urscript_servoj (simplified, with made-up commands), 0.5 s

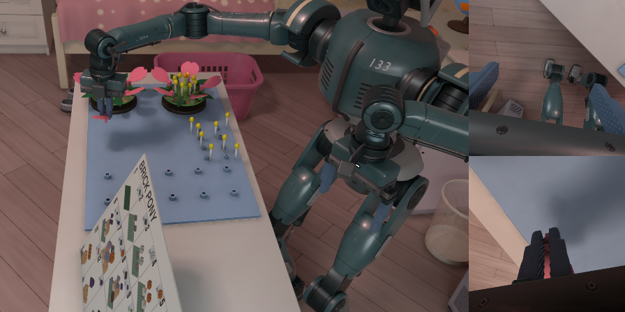R joints 74 58 -71 67 -101 92 142, 522 -468 85, -1 -2 -100, -71 70 0, 8. L joints 120 57 -101 110 -70 97 -127, 409 252 257, 0 0 -100, 0 -100 0, 110. Torso joints 360. Base. Camera 1037 584 858, -55 -57 -61, -77 63 10
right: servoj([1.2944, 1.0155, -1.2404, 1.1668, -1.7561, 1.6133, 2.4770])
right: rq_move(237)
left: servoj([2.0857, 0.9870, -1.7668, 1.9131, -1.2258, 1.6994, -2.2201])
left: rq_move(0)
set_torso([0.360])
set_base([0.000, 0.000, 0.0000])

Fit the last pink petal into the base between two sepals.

right: servoj([1.2549, 1.2156, -1.1979, 1.0836, -1.7055, 1.5922, 2.3418])
right: rq_move(242)
set_base([0.000, 0.000, 0.0004])
